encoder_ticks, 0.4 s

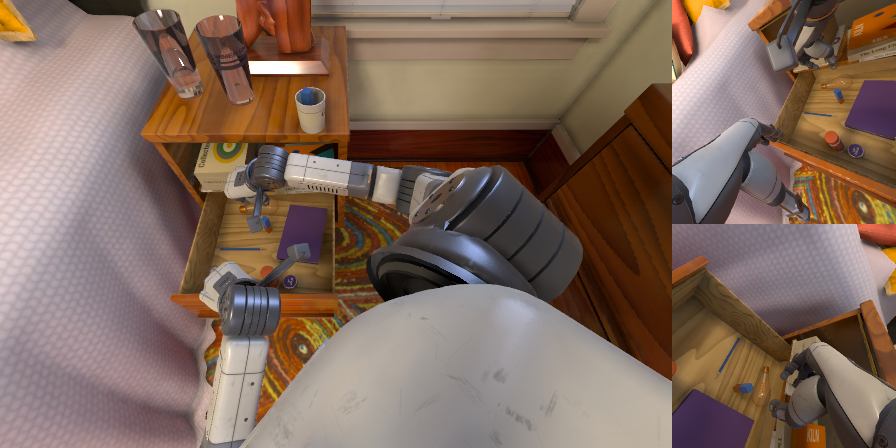R joints 20 41 -34 97 28 -57 0, 489 -230 234, 12 -28 -95, 88 48 -3, 19, tips 15 23 124, 15 70 126, 7 44 74, -10 40 66, -21 39 59. L joints 5 -1 -59 113 -27 -96 52, 318 -64 260, 0 0 -100, -100 0 0, 96, tips 15 12 123, 21 -106 124, 4 -106 125, -13 -107 122, -28 -104 102. Torso joints 291. Head -50 60. Camera 83 -52 799, 32 -39 -86, -77 -64 0
2280,2520,1661,3153,2361,1403,2049,19,15,23,124,15,70,126,7,44,74,-10,40,66,-21,39,59,2110,2035,1374,3330,1736,961,2640,96,15,12,123,21,-106,124,4,-106,125,-13,-107,122,-28,-104,102,291,1475,2726

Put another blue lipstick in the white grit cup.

2276,2393,1616,2909,2163,1604,2048,19,15,23,124,15,70,126,7,43,73,-10,40,66,-22,39,59,2110,2035,1374,3330,1736,962,2640,96,15,12,123,21,-106,124,4,-106,125,-13,-107,122,-28,-104,102,291,1475,2727
